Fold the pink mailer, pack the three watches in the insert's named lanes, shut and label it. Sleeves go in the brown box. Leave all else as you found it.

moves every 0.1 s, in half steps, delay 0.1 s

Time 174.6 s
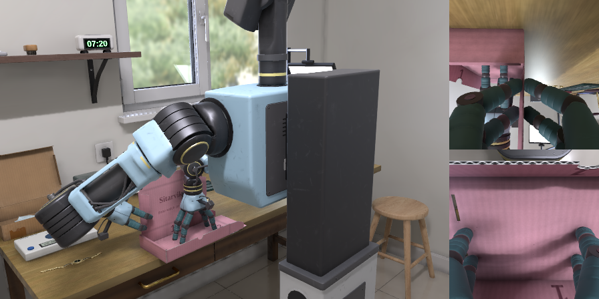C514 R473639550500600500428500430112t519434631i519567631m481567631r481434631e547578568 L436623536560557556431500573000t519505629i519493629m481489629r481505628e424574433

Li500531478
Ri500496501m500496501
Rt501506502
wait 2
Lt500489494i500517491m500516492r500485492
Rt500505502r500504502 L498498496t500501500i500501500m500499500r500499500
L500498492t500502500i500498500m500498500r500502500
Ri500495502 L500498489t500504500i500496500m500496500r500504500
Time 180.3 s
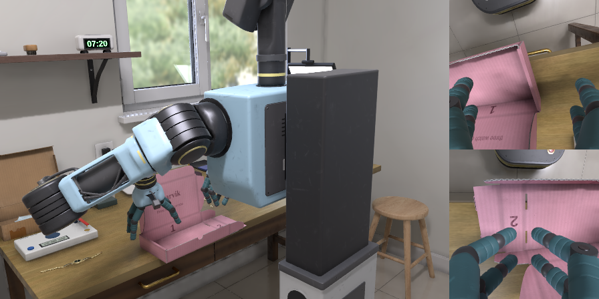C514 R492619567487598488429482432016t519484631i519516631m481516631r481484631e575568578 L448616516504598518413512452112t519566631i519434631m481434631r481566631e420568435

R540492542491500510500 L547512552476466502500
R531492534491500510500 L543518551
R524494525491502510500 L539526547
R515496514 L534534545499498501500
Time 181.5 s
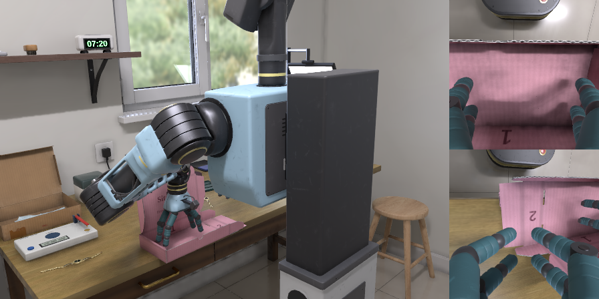C514 R500618576478595479431469434016t519484631i519516631m481516631r481484631e588563577 L463634535500600499427500431112t519566631i519434631m481434631r481566631e433578464

L500526497
L500524497
L500522497
L500516497
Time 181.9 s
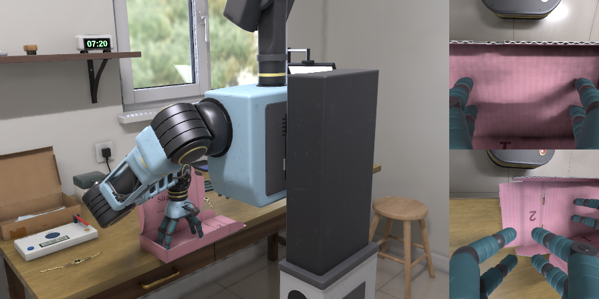C514 R500618576478595479431469434016t519484631i519516631m481516631r481484631e588563577 L463639535500600500427500431112t519566631i519434631m481434631r481566631e435579464

hold
hold
Lt499499500
hold
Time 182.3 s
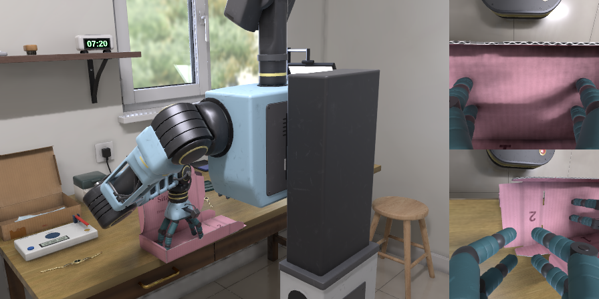C514 R500618576478595479431469434016t519484631i519516631m481516631r481484631e588563577 L463639535500600500427500431112t519567631i519434631m481434631r481567631e435579464

hold
hold
Lt500499501r500499501
R497498497
Lt500498501r500498501
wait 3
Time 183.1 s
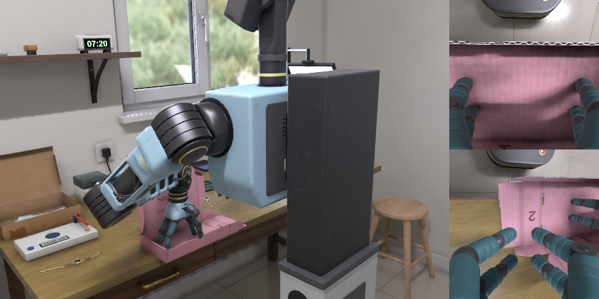C514 R500617576478595479431469434016t519484631i519516631m481516631r481484631e588563577 L463639535500600500427500431112t519566631i519434631m481434631r481566631e435580464

L500514497i500501500
L500516497m500501501
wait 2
R494512519
R487524537 Li500501501r500497501
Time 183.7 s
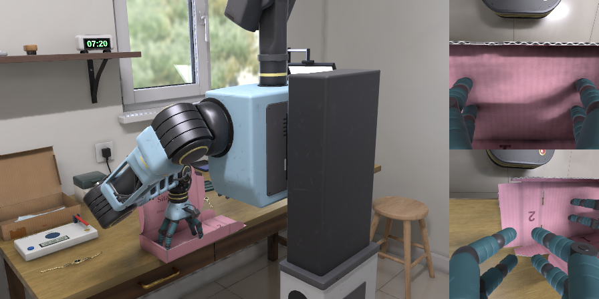C514 R500617576477595479431469434016t519484631i519516631m481516631r481484631e588563577 L463640535500600500427500431112t519567631i519434631m481434631r481567631e435580464

R477538555
R466548558500502500500 Lt499497501
R454556547
R448562533
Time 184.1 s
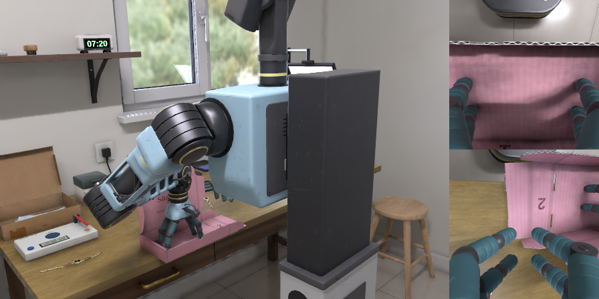C514 R496624584478595478431469435016t519484631i519516631m481516631r481484631e583566577 L463640535500600500427500431112t518566631i519434631m481433631r481567631e435580464

R457562517
R470558503 Li500502501
R492542488 L500516497r500497501
R513524474
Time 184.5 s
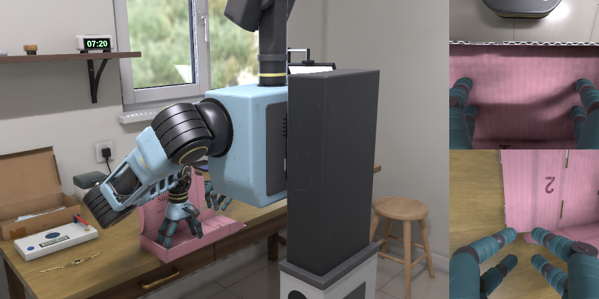C514 R489633587478595478431469435016t519484631i519516631m481516631r481484631e574570576 L463640535500600500427500431112t518566631i519433631m481433631r481566631e435580464

R526510466 Lt500497502
R528504461 Lm500502501
R525502452
R517500443 Lm500502500
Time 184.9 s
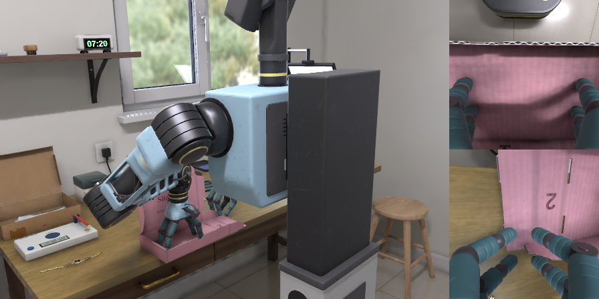C514 R493636581477595479431469435016t519484631i519516631m481516631r481484631e578571575 L463639535500600500427500431112t519567631i519434631m481434631r481566631e435580464

R505498439
R493498439e501502499 Lm500502500r500496501
R479498446
R468498455 Lt500496501
